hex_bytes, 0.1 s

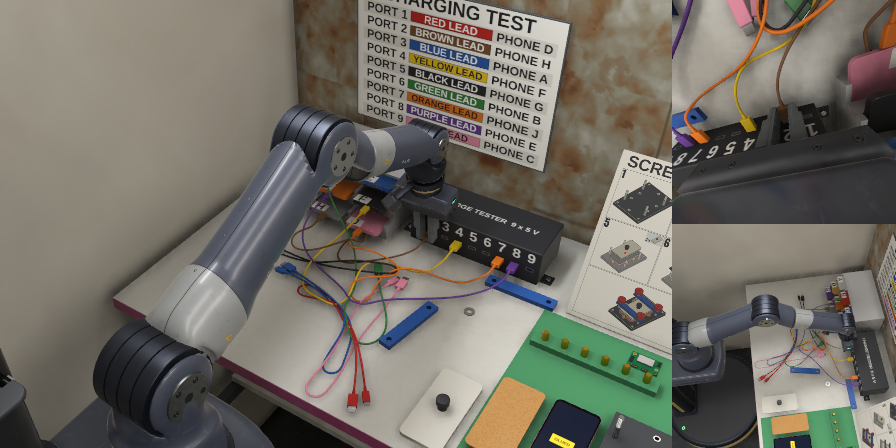R 159 936 1149, 8 99 10, -83 1 56, 15. Base. Camera 980, -1 62 78, 100 2 0

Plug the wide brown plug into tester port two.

7F27FF800800800800FFF800800800
